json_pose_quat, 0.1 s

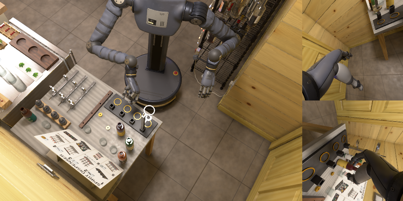R 579 -71 151, 70 -41 -59, 42 90 -13, 31, tips 16 24 124, 24 69 125, 7 70 125, -9 40 66, -21 39 59. L 394 347 145, 0 0 -100, -100 0 0, 96, tips 15 12 123, 21 -106 124, 4 -106 125, -13 -107 122, -28 -104 102. Base. Camera 1155 137 1463, -42 -5 -91, -21 98 4
{"right": {"position": [0.579, -0.071, 0.151], "rotation": [0.426, 0.164, 0.876, -0.155], "gripper": 0.031, "thumb": [0.016, 0.024, 0.124], "index": [0.024, 0.069, 0.125], "middle": [0.007, 0.070, 0.125], "ring": [-0.009, 0.040, 0.066], "little": [-0.021, 0.039, 0.059]}, "left": {"position": [0.394, 0.347, 0.145], "rotation": [0.000, 0.707, -0.707, 0.000], "gripper": 0.096, "thumb": [0.015, 0.012, 0.123], "index": [0.021, -0.106, 0.124], "middle": [0.004, -0.106, 0.125], "ring": [-0.013, -0.107, 0.122], "little": [-0.028, -0.104, 0.102]}, "base": [0.000, 0.000, 0.000]}

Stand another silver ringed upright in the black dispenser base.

{"right": {"position": [0.577, -0.122, 0.148], "rotation": [0.354, 0.171, 0.908, -0.148], "middle": [0.007, 0.069, 0.125]}}
